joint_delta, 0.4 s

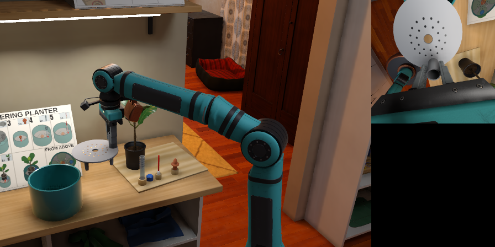R joints -16 1 83 -1 96 127, 636 157 1110, 0 -1 -100, 93 -37 0, 30. Camera -365 990 1779, 57 -71 -42, -77 -64 4

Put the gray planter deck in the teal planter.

R436594405504498577471
